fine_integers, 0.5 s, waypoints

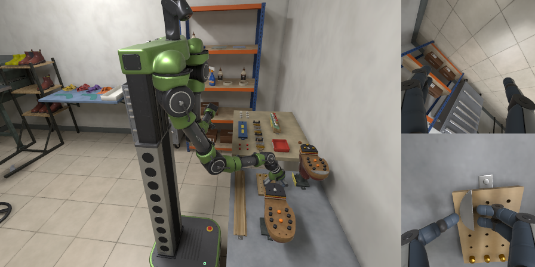R 555 57 780, 0 0 -100, -100 -1 0, 28, tips 0 -23 130, 12 22 131, -12 22 131. L 83 565 884, -2 48 -88, -70 -63 -33, 126, tips 0 75 145, 12 -74 147, -12 -74 147. Base. Camera 306 -954 1703, -16 86 -48, 99 16 -3
55494,5697,78034,22329,-22065,-11,2808,0,-2318,12968,1152,2215,13106,-1152,2185,13091,8285,56457,88424,-24772,10022,2772,12610,0,7518,14543,1152,-7409,14653,-1151,-7408,14653,0,0,0

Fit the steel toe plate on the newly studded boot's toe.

55520,5741,77255,22344,-22069,-9,1661,0,-1714,12801,1152,1627,12963,-1151,1576,12945,8287,56464,88413,-24770,10018,2760,12610,0,7519,14543,1152,-7410,14652,-1152,-7410,14652,-9,4,0
